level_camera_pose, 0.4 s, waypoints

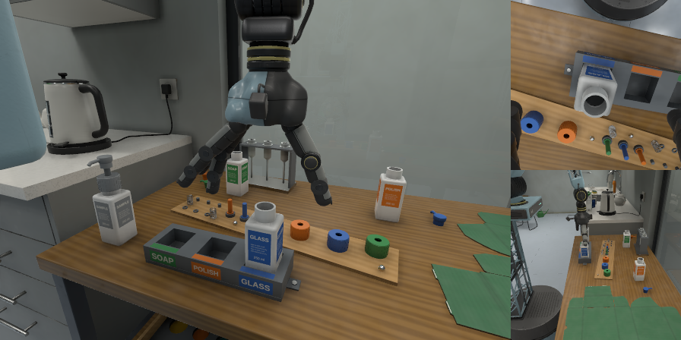R 16 157 380, -1 100 2, -98 -1 21, 152, tips 0 -93 176, 30 125 157, 0 90 178, -30 124 157. Base. Camera 339, 0 32 95, 100 0 0
R504539345499600502402499521152t500500500i500500500m500500500r500500500 B500500500

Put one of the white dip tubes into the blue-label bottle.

R503536357499600502401499517138t500512500i500499500m500488499r500499501
